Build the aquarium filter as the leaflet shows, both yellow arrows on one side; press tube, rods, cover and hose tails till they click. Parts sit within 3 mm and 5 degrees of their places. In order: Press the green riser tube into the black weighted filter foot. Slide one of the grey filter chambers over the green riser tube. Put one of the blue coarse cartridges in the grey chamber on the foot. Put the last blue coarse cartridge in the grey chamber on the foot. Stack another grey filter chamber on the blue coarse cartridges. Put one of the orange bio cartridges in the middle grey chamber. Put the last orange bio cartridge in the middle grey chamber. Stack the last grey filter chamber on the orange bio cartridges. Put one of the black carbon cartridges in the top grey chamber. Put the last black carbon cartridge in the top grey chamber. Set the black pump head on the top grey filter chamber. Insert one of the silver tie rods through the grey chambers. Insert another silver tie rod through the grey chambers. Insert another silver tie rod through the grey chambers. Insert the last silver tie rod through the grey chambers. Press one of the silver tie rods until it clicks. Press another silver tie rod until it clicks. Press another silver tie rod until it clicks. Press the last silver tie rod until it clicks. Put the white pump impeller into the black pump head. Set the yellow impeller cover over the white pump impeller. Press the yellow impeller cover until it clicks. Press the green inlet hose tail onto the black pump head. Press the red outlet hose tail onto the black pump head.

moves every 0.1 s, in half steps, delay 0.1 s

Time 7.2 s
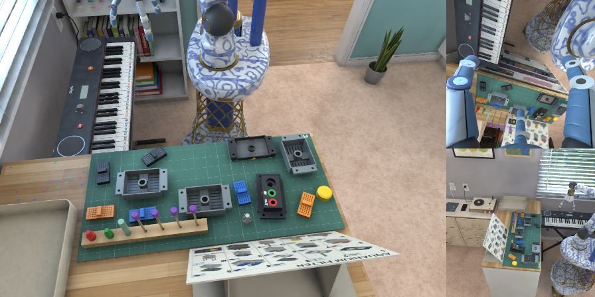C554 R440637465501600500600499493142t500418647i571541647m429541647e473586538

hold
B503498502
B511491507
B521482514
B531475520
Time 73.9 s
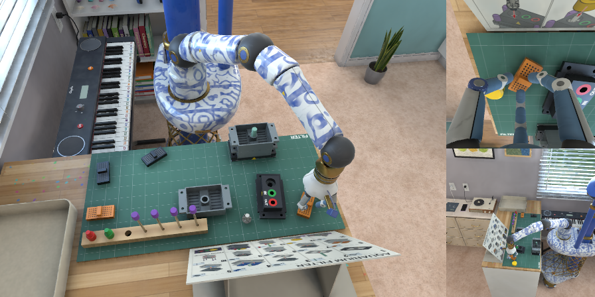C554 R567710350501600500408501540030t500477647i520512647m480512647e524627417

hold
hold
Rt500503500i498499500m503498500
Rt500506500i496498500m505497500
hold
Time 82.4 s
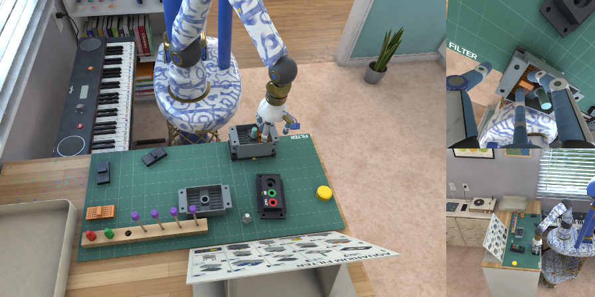C554 R539697406497600500401497488054t500438647i520510649m481510649e495586454

Ri494498499
Rm501499500
R500500500t500507499i504503497m497503497
R500476500t500512499
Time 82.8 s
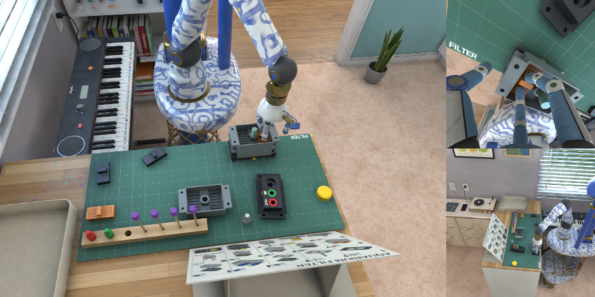C554 R538697406497600500401497488049t500439647i515508649m484508649e495586454

R497448498t500515500
R479430491t500513501
R456428481500496500500t500512500
R425444463500488500500t500512500
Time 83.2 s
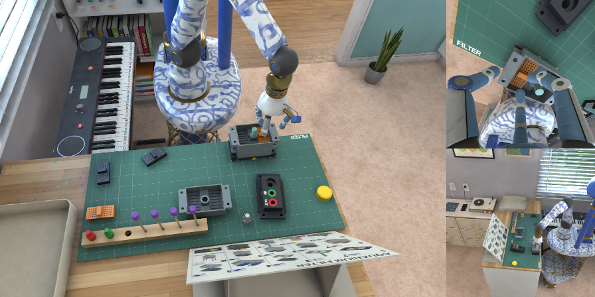C554 R536685405498600500401498487044t500456647i520511646m481511647e487583458

R395466450500480500500t500513500
R379486443502468501500t500512500
R378498442502458501500t500506500i499500500
R378508442500450500500t500510496i485492493m514492493
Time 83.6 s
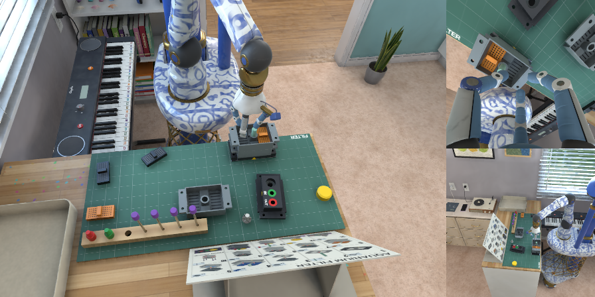C554 R513679394499600500405499468034t500471647i520511646m480511647e479582460

R376514440500446500500t500503500i500501500m499500500
R376514440500444500500t500504499i497499499m503498499
R378514439499444502500t500513495i488493493m512493493
R378514439499444502500t500499500i503502501m497502501
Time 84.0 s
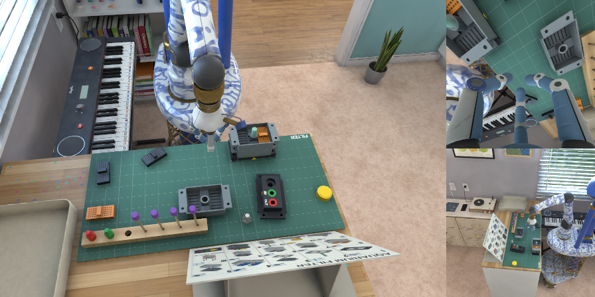C554 R486681381500600499425500434022t500477645i515509644m485508645e478583453

R378514439502444501500t500497502i508504503m492505503
R378514439502444501500i511506505e502522427
R378514439499444502500e492528423
R378514439499444502500m498501501
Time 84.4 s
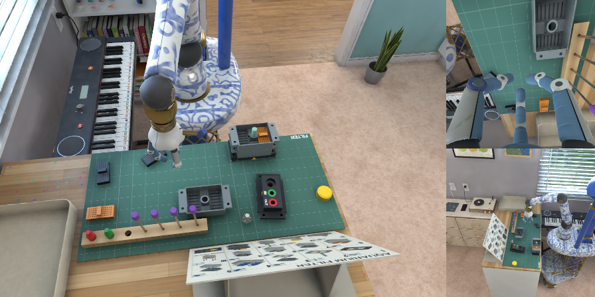C554 R459684368501600500458500409028t500477646i518511646m481511646e477588438

R378516439499446502500
R378520439500450500500
R381526441500458500500
R388536445499468502500
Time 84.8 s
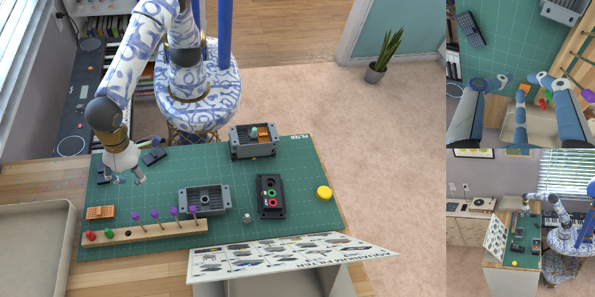C554 R432688356501600501495501400030t500477646i519511646m480511646e467598420

R400544449499478502500
R432548464497488500500
R463546479
R486532492
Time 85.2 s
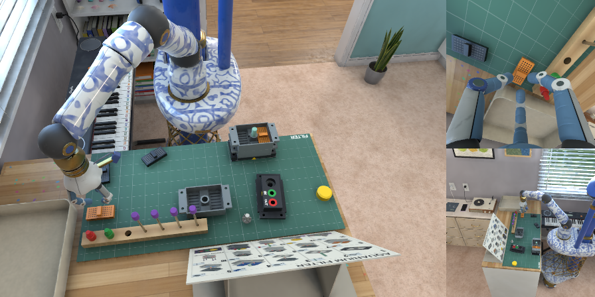C554 R414697347501600501509501400030t500477646i519511646m480511647e457609410

R497520498499500502500
R501512498
R503506500
hold
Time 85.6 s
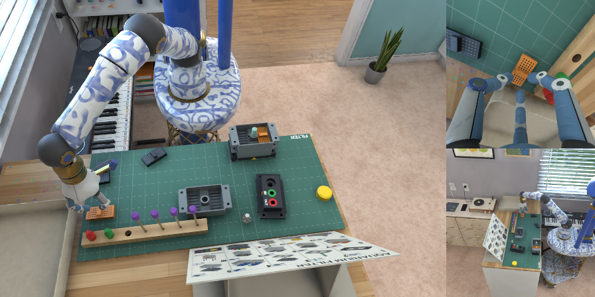C554 R413701346500600500510500400030t500477646i519511646m480511647e457610409

hold
hold
R498518503
R497536508499500502500
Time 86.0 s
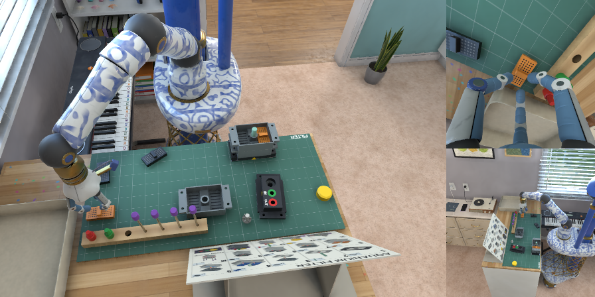C554 R413703347500600500510500400030t500477646i519511646m480511647e457610409

R498538506
R500528503
R500522500
R500518500
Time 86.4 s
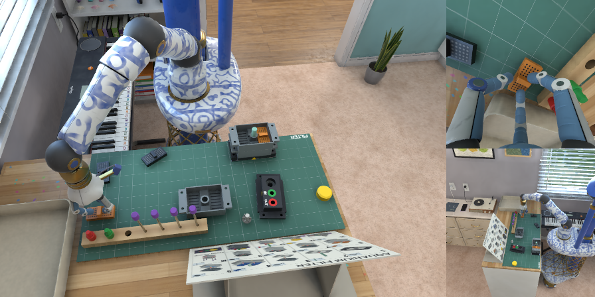C554 R412710347499600500510500400030t500477646i519511646m480511647e456612407

R500510500
hold
hold
Rt500504500i497498500m504498500
hold
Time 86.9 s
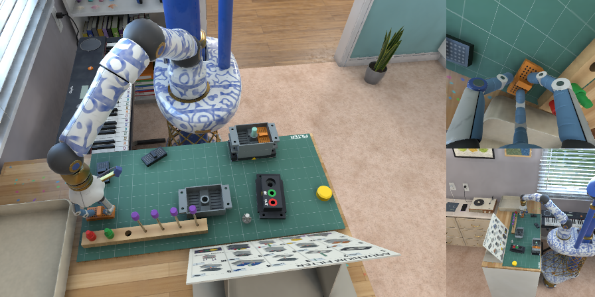C554 R412711347499600499510499400028t500478646i519511646m481511646e456612407

Rt500504500i496498500m504498500
Rt500504500i496498500m504498500
Rt500504500m504498500
Rt500504500i497498500m504498500
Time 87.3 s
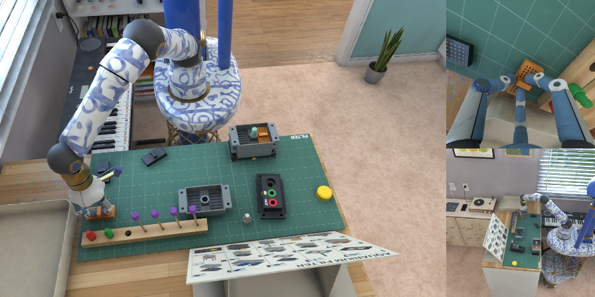C554 R412711347499600499510499400017t500484646i515508646m486508646e456612407

Rt500504500i497498500m504498500
Rt500504500i497498500m504498500
Rt500501500i499500500m501499500
Rt500506496i492496495m508495495
Rt500512493i484491490m516491490
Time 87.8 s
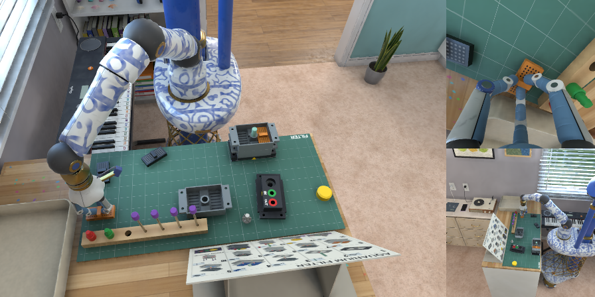C554 R412711347499600499510499400012t500487646i513507646m488507646e456612407

Rt500515491i480489487m520489486
R500488500i481490488m519490487
R502464501t500513493m519490488
R512436507500498500500
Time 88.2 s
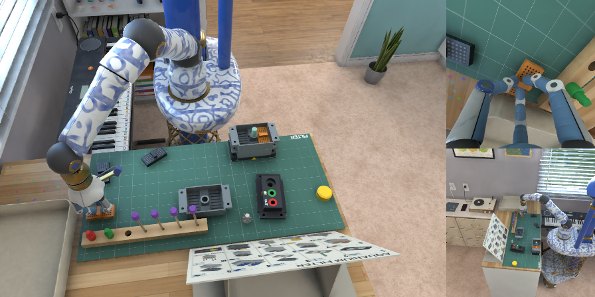C554 R412708347499600499510499400009t500488645i512506645m489506645e456611408

R530414516500492500500
R555412531500480500500
R582424545501468498500
R599442553503458500500
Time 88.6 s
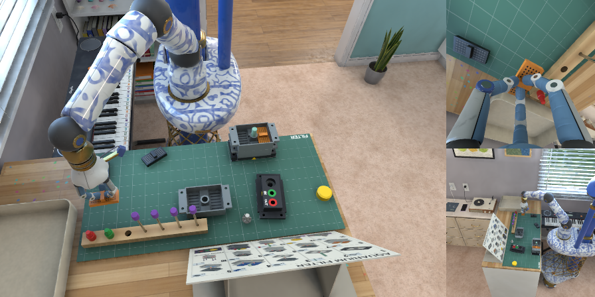C554 R424690353500600499523499403007t500490644i512505645m489505645e463598420

R606460559502448501500
R612472561503442500500
R614480562503440500500i481493488m519492488
R614486562503440500500
